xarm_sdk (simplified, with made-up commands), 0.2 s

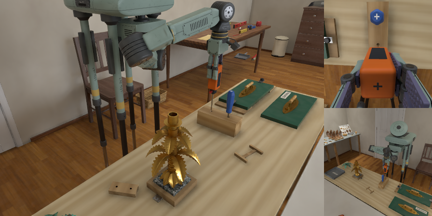R 557 39 1019, -1 1 -100, 3 -100 -1, 41. Base. Camera 1016 -814 1367, -59 65 -48, 75 67 -1
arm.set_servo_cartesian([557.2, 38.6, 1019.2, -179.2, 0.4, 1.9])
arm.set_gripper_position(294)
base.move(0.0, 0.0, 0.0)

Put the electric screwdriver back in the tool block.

arm.set_servo_cartesian([555.6, 38.7, 1010.7, -179.4, -0.1, 2.5])
arm.set_gripper_position(226)
